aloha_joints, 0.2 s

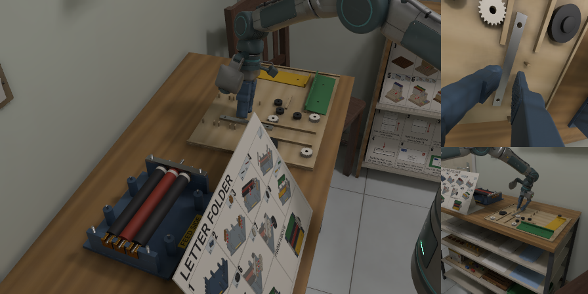R joints 28 70 52 17 68 -35, 680 -269 49, -1 31 -95, 2 95 31, 20. Torso joints 245. Base. Camera 345 720 816, 29 -70 -65, -93 -36 -3
[0.488, 1.220, 0.909, 0.299, 1.181, -0.610, 0.23, 0.245, 0.000, 0.000, 0.000]

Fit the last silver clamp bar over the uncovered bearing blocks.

[0.487, 1.219, 0.912, 0.299, 1.178, -0.610, 0.23, 0.245, 0.000, 0.000, 0.000]
